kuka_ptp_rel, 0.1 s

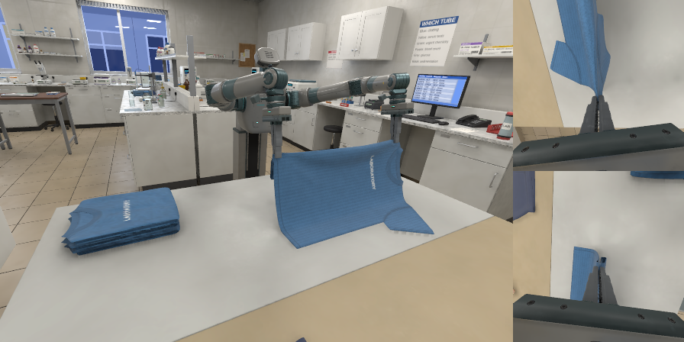R joints 102 29 -86 53 -93 93 -65, 821 -309 268, 20 0 -98, -98 0 -20, 4. L joints 109 29 -104 54 -79 85 -66, 819 316 269, 20 0 -98, -98 0 -20, 4. Torso joints 645. Base. Camera 1559 -745 555, -83 40 -38, 42 91 4

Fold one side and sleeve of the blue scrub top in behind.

R: GRIP(3.7)
L: GRIP(3.8)
